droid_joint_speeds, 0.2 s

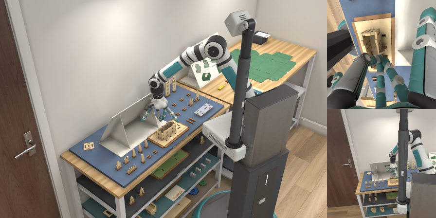R joints -39 27 107 3 52 80, 430 317 139, -11 -4 -99, 73 -68 -5, 1, tips 0 -9 146, 105 -34 136, 6 4 150, -8 6 148, -105 -34 136. Torso joints 697. Base. Camera -1073 1237 1461, 69 -43 -58, -54 -84 -1

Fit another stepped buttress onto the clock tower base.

[-0.37, -0.10, -0.08, -0.08, 0.13, -0.22, 0.87, 0.000, -0.028, -0.001, 0.000, 0.000, 0.000, 0.007, 0.009, -0.017, -0.016, 0.019, -0.006, -0.013, -0.006, -0.013, 0.000, 0.000, 0.000, 0.00]
